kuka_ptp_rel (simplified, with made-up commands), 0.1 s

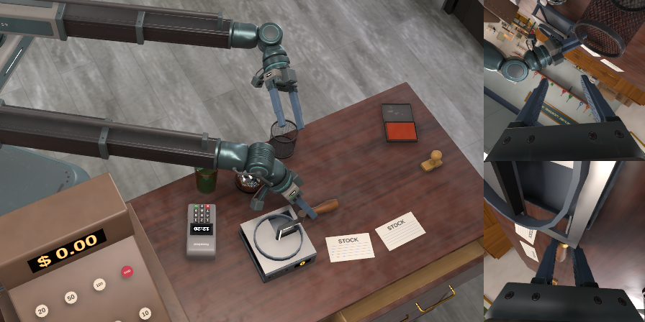R joints -11 235 233 -4 -54 -41, 1043 10 24, 58 6 -81, -66 61 -43, 24. L joints 14 181 205 76 -72 -47, 937 157 161, 51 -83 -23, 58 53 -61, 61. Torso joints 543. Camera 1057 -822 1607, -12 50 -86, 95 32 5

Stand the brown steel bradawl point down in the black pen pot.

R: PTP_REL {A1 -0.24, A2 -0.6, A3 -0.6, A4 -0.23, A5 0.76, A6 0.39}
R: GRIP(0.0)
